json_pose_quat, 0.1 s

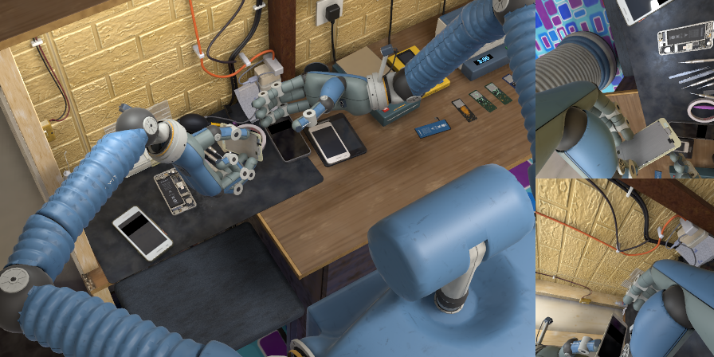R 704 -112 263, -17 98 4, 91 18 -38, 123, tips 27 1 198, 37 149 200, 7 149 200, -22 150 194. L 665 12 256, 18 -94 -30, 47 -19 86, 39, tips 26 -42 198, 42 -106 199, 12 -109 200, -19 -68 91. Camera -304 470 1626, 51 -28 -81, -50 -87 -2
{"right": {"position": [0.704, -0.112, 0.263], "rotation": [0.630, -0.540, -0.436, -0.348], "gripper": 0.123, "thumb": [0.027, 0.001, 0.198], "index": [0.037, 0.149, 0.200], "middle": [0.007, 0.149, 0.200], "ring": [-0.022, 0.150, 0.194]}, "left": {"position": [0.665, 0.012, 0.256], "rotation": [0.585, 0.768, 0.248, -0.074], "gripper": 0.039, "thumb": [0.026, -0.042, 0.198], "index": [0.042, -0.106, 0.199], "middle": [0.012, -0.109, 0.200], "ring": [-0.019, -0.068, 0.091]}}

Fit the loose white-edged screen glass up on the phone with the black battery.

{"right": {"position": [0.709, -0.090, 0.264], "rotation": [0.655, -0.521, -0.435, -0.332], "thumb": [0.027, 0.000, 0.198]}, "left": {"position": [0.663, -0.009, 0.275], "rotation": [0.646, 0.715, 0.256, -0.082], "gripper": 0.024, "thumb": [0.027, -0.051, 0.196], "index": [0.041, -0.103, 0.199], "middle": [0.011, -0.103, 0.198]}}
